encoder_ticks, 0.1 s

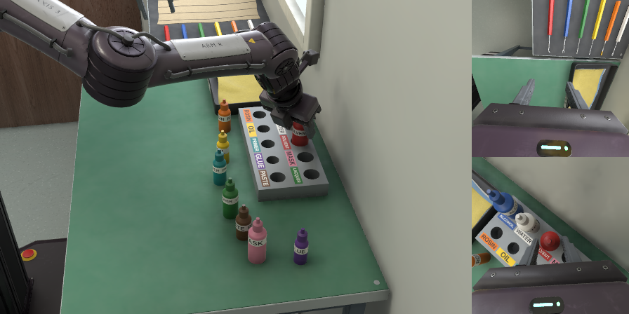R joints 62 30 -76 63 -51 -11 65, 648 -115 871, 33 34 -88, 71 -71 0, 44. L joints 98 86 -115 128 -66 -17 38, 373 332 950, 21 -1 -98, 98 0 21, 60. Torso joints 803. Base. Camera 383 -1126 1610, 10 78 -62, 99 -13 -1
2753,2387,1187,2767,1471,1925,2792,44,3165,3031,735,3504,1297,1850,2480,60,803,0,0,2048

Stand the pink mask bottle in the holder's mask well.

2760,2408,1198,2802,1450,1918,2808,44,3165,3031,735,3503,1297,1849,2480,60,803,0,0,2048
